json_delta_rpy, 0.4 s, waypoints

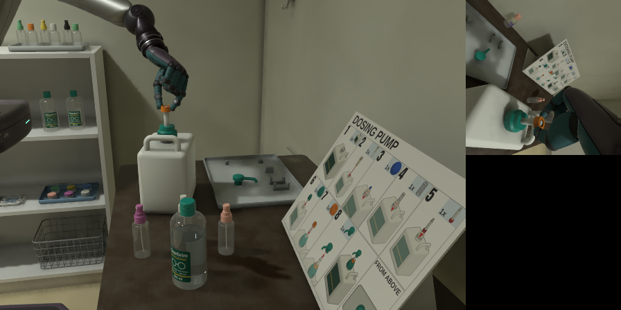R 515 15 252, -20 -46 -87, 92 -39 0, 9, tips 15 31 124, 15 64 126, 7 45 63, -10 43 56, -22 42 52. Base. Camera 597 -959 475, 7 94 -34, 100 -8 1

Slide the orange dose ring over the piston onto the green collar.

{"arm": {"position": {"x": 0.4, "y": 0.2, "z": -10.0}, "grip": 0.00, "thumb": {"thumb_x": 0.4, "thumb_y": 7.4, "thumb_z": -1.9}, "index": {"index_x": 1.0, "index_y": -7.9, "index_z": -2.7}, "middle": {"middle_x": 0.0, "middle_y": 0.1, "middle_z": 0.3}, "ring": {"ring_x": -0.1, "ring_y": 0.1, "ring_z": -0.3}, "little": {"little_x": -0.1, "little_y": 0.0, "little_z": -0.3}}, "base": {"forward": 0.0, "left": 0.1, "turn_left": 0.0}}
